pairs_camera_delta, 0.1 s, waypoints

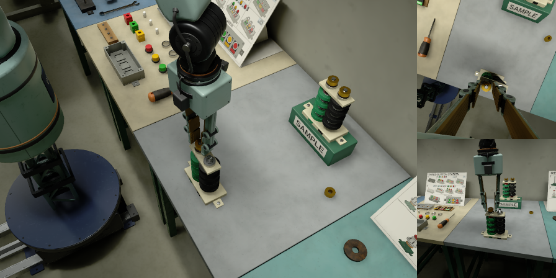R -20 3 977, 0 59 81, 66 61 -45, 37. Camera 970, 0 -59 -81

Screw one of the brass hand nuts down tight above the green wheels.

position x=+0 y=+0 z=-1 rotation rx=+0.1 ry=-12.5 rz=-16.9
